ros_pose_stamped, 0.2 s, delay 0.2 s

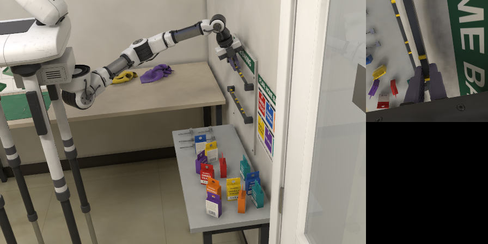R 936 131 425, 36 1 -93, 93 -3 36, 10. Base. Camera 505 -1521 1093, 9 87 -48, 99 -14 -7
pose: {position: {x: 0.9359, y: 0.1306, z: 0.4251}, orientation: {x: 0.705, y: 0.685, z: 0.136, w: 0.123}}
gripper: {position: 0.0099}
base: {forward: 0.0000, left: 0.0000, turn_left: 0.000}

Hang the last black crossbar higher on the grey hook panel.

pose: {position: {x: 0.9350, y: 0.1309, z: 0.4210}, orientation: {x: 0.703, y: 0.692, z: 0.121, w: 0.113}}
gripper: {position: 0.0004}
base: {forward: 0.0001, left: 0.0000, turn_left: 0.000}
